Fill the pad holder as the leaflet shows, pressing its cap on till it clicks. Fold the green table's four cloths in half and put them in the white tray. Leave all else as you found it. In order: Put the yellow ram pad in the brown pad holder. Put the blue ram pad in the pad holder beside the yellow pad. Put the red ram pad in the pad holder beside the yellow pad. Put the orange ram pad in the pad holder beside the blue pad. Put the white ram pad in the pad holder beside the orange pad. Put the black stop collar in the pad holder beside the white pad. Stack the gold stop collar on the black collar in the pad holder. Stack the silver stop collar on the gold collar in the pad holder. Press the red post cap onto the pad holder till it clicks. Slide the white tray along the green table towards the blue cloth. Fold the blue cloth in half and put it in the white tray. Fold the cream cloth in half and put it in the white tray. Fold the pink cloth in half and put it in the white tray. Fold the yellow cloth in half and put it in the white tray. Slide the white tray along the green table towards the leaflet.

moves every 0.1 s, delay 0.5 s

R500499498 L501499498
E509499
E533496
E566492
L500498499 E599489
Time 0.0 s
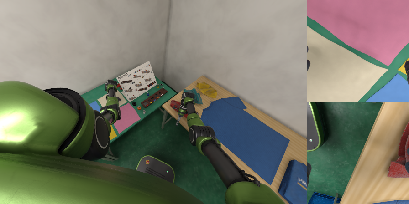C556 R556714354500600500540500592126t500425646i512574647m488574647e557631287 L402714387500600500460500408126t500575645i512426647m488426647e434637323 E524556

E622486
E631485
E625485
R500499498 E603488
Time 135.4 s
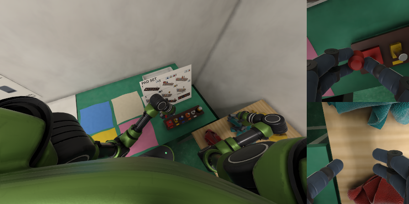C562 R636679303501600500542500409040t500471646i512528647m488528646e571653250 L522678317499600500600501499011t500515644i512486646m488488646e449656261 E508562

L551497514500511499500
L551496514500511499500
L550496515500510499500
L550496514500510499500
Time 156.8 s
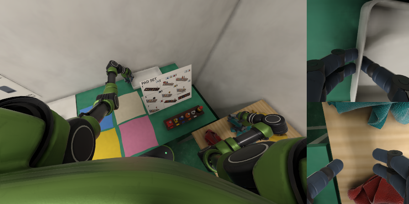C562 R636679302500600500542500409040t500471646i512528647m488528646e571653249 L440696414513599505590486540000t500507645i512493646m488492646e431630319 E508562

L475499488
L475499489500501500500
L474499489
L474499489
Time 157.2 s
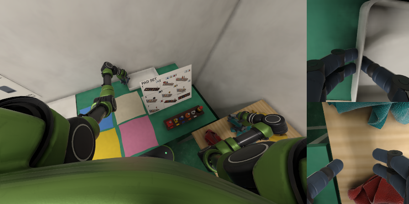C562 R636679302500600500542500409040t500471646i512528647m488528646e571653249 L431696410513599505591486540000t500507645i512493646m488493646e428632317 E508562

L474499488
L475499488
L475499488
L475499488
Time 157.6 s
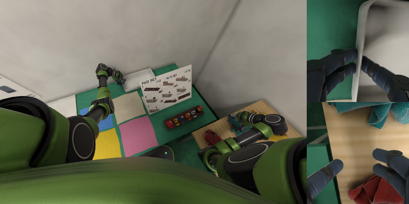C562 R636679303501600500542500409040t500471646i512528647m488528646e572653250 L422696406513599506591486539000t500507645i512493646m488493646e424633314 E508562

L475499488
L475499488
L475499488
L474499488
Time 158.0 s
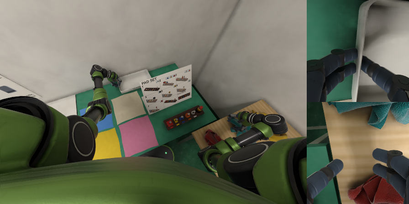C562 R636679303501600500542500409040t500471646i512528647m488528646e572653249 L412696402513599505591486539000t500507645i512493646m488493646e421633312 E508562

L474499488
L474499489
L475500489
L475500488
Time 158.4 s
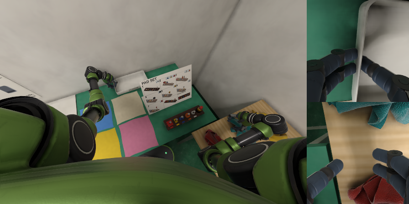C562 R636679303501600500542500409040t500471646i512528647m488528646e572653250 L404696398513599505591486538000t500507645i512493646m488493646e417633311 E508562

L475500488
L475500488
L475500488
L474500488
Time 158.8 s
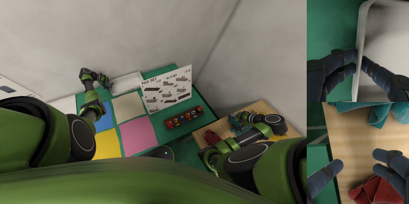C562 R636679303501600500542500409040t500471646i512528647m488528646e572653250 L394696395513599505591486539000t500507645i512493646m488493646e413632310 E508562

L474500488
L475500488
L475500488
L475500488
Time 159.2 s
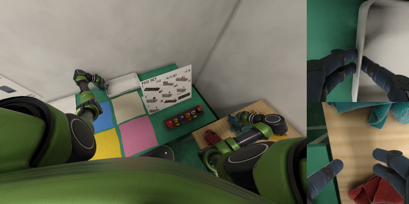C562 R636679303501600500542500409040t500471646i512528647m488528646e572653250 L385696391513599505591486538000t500507645i512493646m488493646e408631309 E508562

L477500489
L479500490
L484500492
L488500494
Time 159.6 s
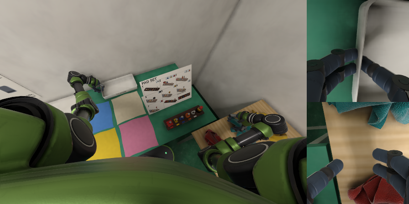C562 R636679303501600500542500409040t500471646i512528647m488528646e572653250 L376696387513599505591486538000t500507645i512493646m488493646e403628309 E508562

hold
L497500498
hold
hold
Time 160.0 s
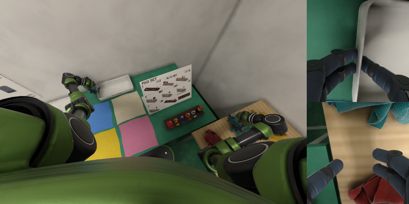C562 R636679303501600500542500409040t500471646i512528647m488528646e572653250 L368696383513599505591486538000t500507645i512493646m488493646e399625309 E508562

L500499499
hold
hold
hold
hold
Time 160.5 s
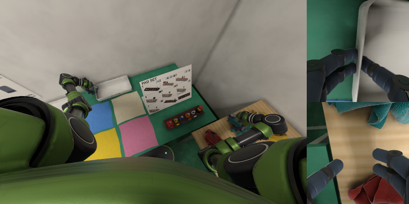C562 R636679303501600500542500409040t500471646i512528647m488528646e572653250 L365696382513599505591486538000t500507645i512493646m488493646e396624309 E508562

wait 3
Lt500485493i500512495m500513494
Lt500495498i500504498m500504498
Lt500501500i500499500m500499500
Lt500502500i500498500m500498500
Lt500503500i500497500m500497500
Lt500505500i500496500m500496500
Lt500513499i500487500m500488500
Lt500520499i500480500m500480500
Lt500516500
hold
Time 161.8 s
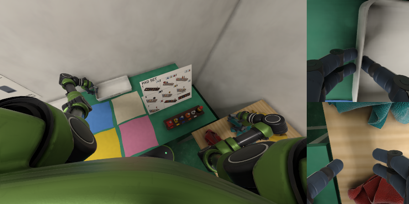C562 R636679303501600500542500409040t500471646i512528647m488528646e572653250 L365696382513599505591486538001t500510646i512491646m488491647e397624309 E508562

hold
hold
hold
hold
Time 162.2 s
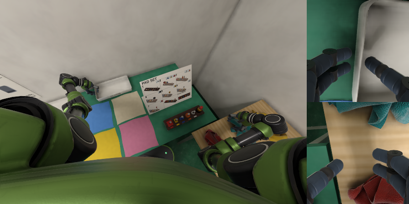C562 R636678303501600500542500409040t500471646i512528647m488528646e572653250 L365696382513599505591486538025t500522645i512480646m488480647e397624309 E508562

hold
hold
L501499499
L502499499
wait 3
R500499499
R500495499e500495500 L500494499e500495500
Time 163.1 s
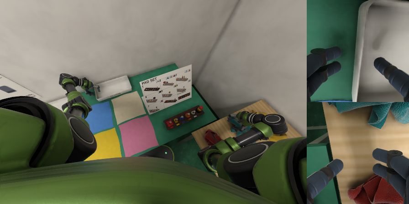C562 R636678303501600500542500409040t500471646i512528647m488528646e572653250 L365696382513599505591486538045t500531646i512469646m488470647e397624309 E508562

R500488499e500488500 L500487499e500488500
R501480499e501480501 L500478499e500481500
R501473499e502476501 L501472498e501478500
R501470499e502475501 L501469498e501476499
R500472499e501475501 L501471499e500475500
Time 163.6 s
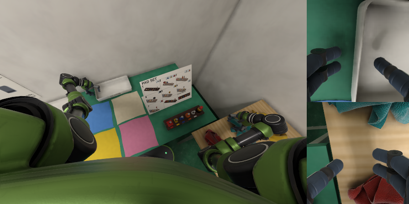C562 R636678303501600500542500409040t500471646i512528647m488528646e572653250 L365696382513599505591486538045t500531646i512469646m488469647e397624309 E508562

R500475499e501475501 L501474499e500475501
R500475499e500476500 L500475499e500475501
R500476499e500476500 L500476499e500475501
R501477499e500476500 L500476499e500475501
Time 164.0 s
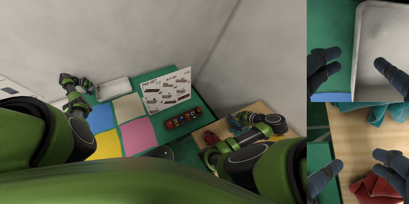C562 R636678303501600500542500409040t500471646i512528647m488528646e572653250 L365695382513599505591486538045t500531646i512469646m488469647e397625308 E508562

R501477499e500476500 L501475499e500475501
R501477499e500475500 L501476499e500474501
R501481499e498475499 L501480499e499472502
R500489499e498483499 L500488499e499480502
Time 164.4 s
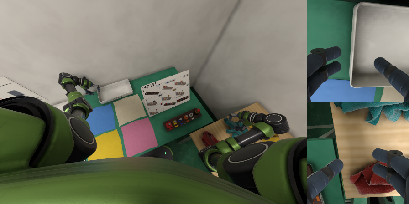C562 R636677303501600500542500409040t500471646i512528647m488528646e572652250 L365694382513599505591486539045t500531646i512469646m488469647e398624308 E508562

hold
hold
hold
hold
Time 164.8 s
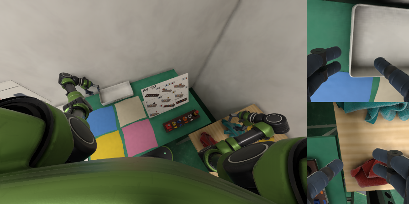C562 R636677303501600500542500409040t500471646i512528647m488528646e572653250 L365694382513599505591486538045t500531646i512469646m488469647e398625308 E508562

hold
R500500500500498499500t500497500i500502500m500503500 L501500500502502502500
R499502502501497497500 L502502501504503503500
R498504505501494495500 L504504504507506506500
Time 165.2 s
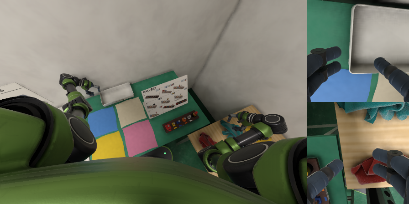C562 R636679303501600500542500409040t500471646i512528647m488528646e572653250 L365696382513599505591486538045t500531646i512469646m488470647e397624309 E508562

R496506508501491493500 L505505506509508508500
R495507511501488491500 L506506507511511511500
R494507512502487490500 L507506508513513512500
R494507513502486490500 L508505507513514513500
R493507512502485489500 L510503507513514513500
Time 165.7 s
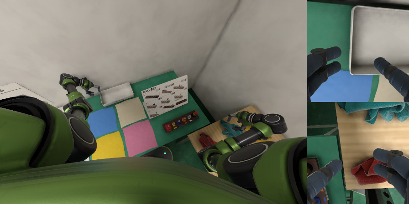C562 R636679303502600500543499410043t500469646i512529647m488530646e571653250 L365696382511599507592487536045t500531646i512469646m488469647e398625308 E508562

R493507513502485489500 L511501507513514513500
R492506513502485489500 L511500507513514513500
R492506513502485490500 L512498506512514513500
R491505513502485489500 L513497505512515513500
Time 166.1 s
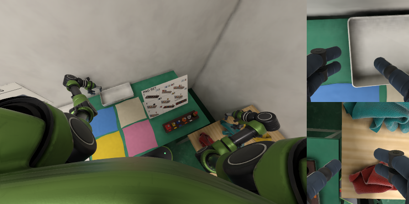C562 R635681307512599502555495416045t500468646i512530647m488531646e568654249 L367699385501598519597494524045t500531646i512469646m488469647e403631304 E508562

R490505512502485489500 L514496504512515512500
R490504512502485489500 L514495503511515512500
R490503512502484490500 L515494503511515512500
R489503512502484490500 L516493503511515513500
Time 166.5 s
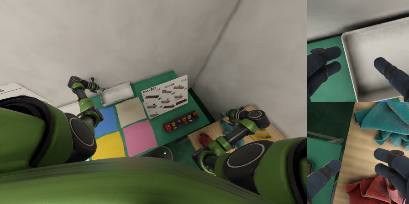C562 R632684312525597508568489428045t500468646i512530647m488531646e564655248 L370700389490593535599508506045t500531646i512469646m488469647e410638299 E508562

R488503512502484490500 L518493502511515512500
R488503512502484490500 L518492502510515512500
R487502511502484490500 L518491501509515512500
R486501511502484489500 L519491500509515513500
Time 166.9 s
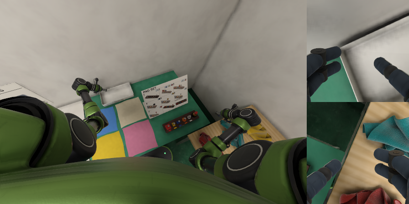C562 R629686317535592516578480441045t500468646i512530647m488531646e560655245 L375699391484585551597524490045t500531646i512469646m488469647e416643294 E508562

R485501511502483489500 L519491499509516513500
R485501511501483490500 L520490499509516512500
R485501511501483490500 L520490498509516512500
R483501510502483490500 L521491498508516512500
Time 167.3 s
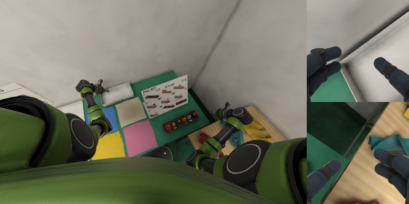C562 R625687322543587525585470458045t500468646i512530647m488531646e556656243 L381696393483574565588540477045t500531646i512469646m488469647e422647289 E508562

R482500509502483490500 L521491497508516512500
R482500509502483490500 L521491497508516512500
R481500509501483490500 L521491496508516512500
R481500509501482490500 L522491495507516512500
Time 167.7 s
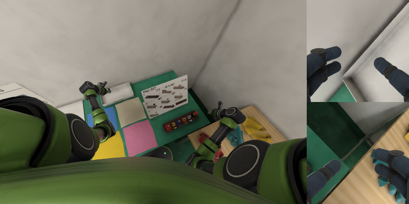C562 R620687327548580536588459475045t500468646i512530647m488531646e553656240 L388693394486564576575557466045t500531646i512469646m488469647e427650283 E508562

R480499508501482490500 L522491495507516512500
R480499507502482490500 L522492494506516512500
R479499506502482490500 L522493494506516512500
R478500505501482490500 L522493493506516513500
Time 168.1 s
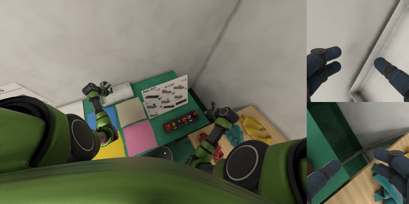C562 R614687331549573548585448493045t500468646i512530647m488531646e550656236 L395689393493554584557571459045t500531646i512469646m488469647e431652278 E508562

R477499505501482490500 L522493493506516513500
R477500504501482490500 L522494492506516512500
R476500503501482490500 L522495492505516512500
R476500503501482490500 L522496491505516512500
